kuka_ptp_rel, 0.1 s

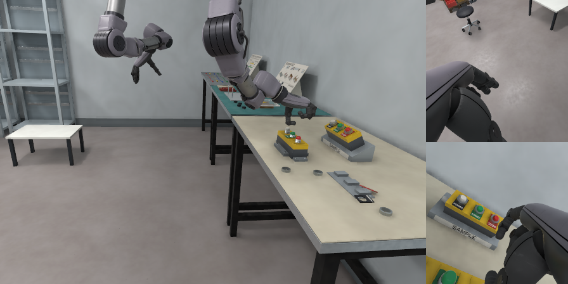R joints -38 14 95 -63 -47 112, 240 -446 929, 24 -27 -93, 48 -80 35, 30, tips 15 15 109, 24 77 110, 5 43 74, -11 40 66, -27 38 59. L joints -27 -4 126 -29 -96 123, 252 347 1024, 40 -8 -92, 49 -83 28, 96, tips 15 12 123, 26 -105 124, 5 -106 125, -16 -106 122, -40 -102 103. Torso joints 679. Base. Camera -831 -695 1211, 81 48 -34, 52 -85 4

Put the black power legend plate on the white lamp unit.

R: PTP_REL {A1 -0.06, A2 0.08, A3 0.02, A4 0.03, A5 -0.01, A6 0.05}
R: GRIP(30.0)
L: PTP_REL {A1 -0.05, A2 -0.11, A3 0.00, A4 -0.07, A5 0.06, A6 -0.04}
SET_base({forward -14.2, left -22.8, turn_left 0.79})
